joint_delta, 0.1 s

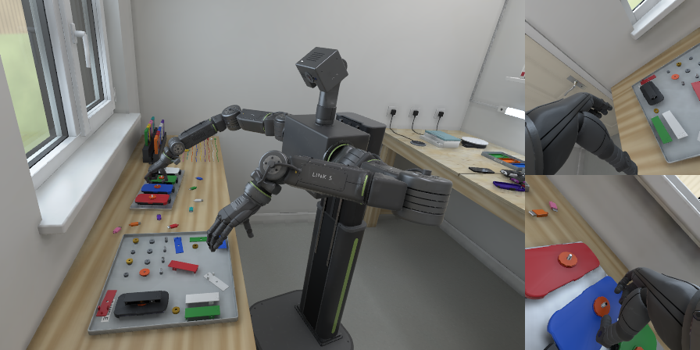R joints 81 72 -109 71 93 -26 6, 548 -525 853, 0 0 -100, 100 -8 0, 25, tips 14 13 91, 13 65 91, 5 37 62, -8 34 55, -17 33 50. L joints 133 71 -125 126 74 -66 58, 476 272 1083, 0 0 -100, -100 0 0, 81, tips 13 10 103, 18 -89 104, 3 -90 105, -11 -90 102, -24 -88 86. Torso joints 732. Base. Camera 694 829 1525, -41 -81 -42, -90 42 8

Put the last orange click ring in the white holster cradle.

R528519512523488462505500t500500500i500500500m500500500r500500499l500500500 B500500500
